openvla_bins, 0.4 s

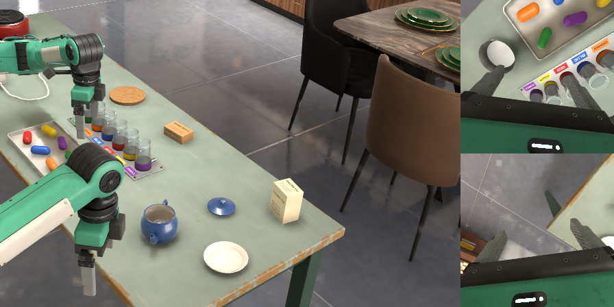R -236 199 1049, -10 83 55, 8 -54 84, 110. L -375 -82 1541, -10 83 55, 8 -54 84, 110. Camera 1756, 10 -83 -55

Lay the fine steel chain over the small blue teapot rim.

128 128 128 128 128 128 255 132 130 124 127 131 130 216
